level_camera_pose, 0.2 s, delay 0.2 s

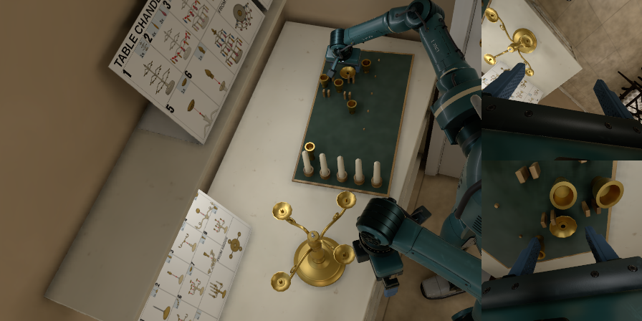R 52 1545 1220, 8 97 24, -95 0 31, 72. L 52 1045 341, 0 100 0, 22 0 -98, 110. Base. Camera 1626, -18 85 49, 98 21 0
R513886555508597524405500531072 L513761335500600500522500402110 B500500500

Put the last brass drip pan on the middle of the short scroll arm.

R513888557507596525405499530072
